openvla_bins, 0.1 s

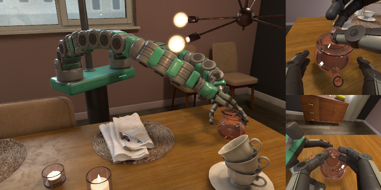R 352 43 843, 84 53 13, 9 9 -99, 21, tips 0 -18 143, 12 20 145, -12 20 145. L 360 110 882, 0 77 -64, -100 2 3, 123, tips 0 70 146, 12 -70 148, -12 -70 148. Camera 467, -3 -94 -34

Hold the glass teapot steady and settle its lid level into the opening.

128 128 128 128 128 128 60 128 128 128 128 128 128 128 128 128 128 128 128 128 128 128 255 128 128 128 128 128 128 128 128 128
